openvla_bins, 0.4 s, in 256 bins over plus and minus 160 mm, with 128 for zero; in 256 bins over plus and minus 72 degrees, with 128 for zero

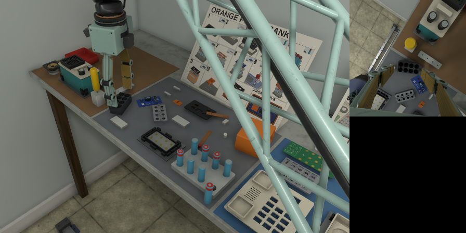R -183 -84 1000, -1 78 62, 32 -59 74, 100. Camera 643, 1 -77 -64

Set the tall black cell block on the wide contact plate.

127 128 130 128 128 127 145
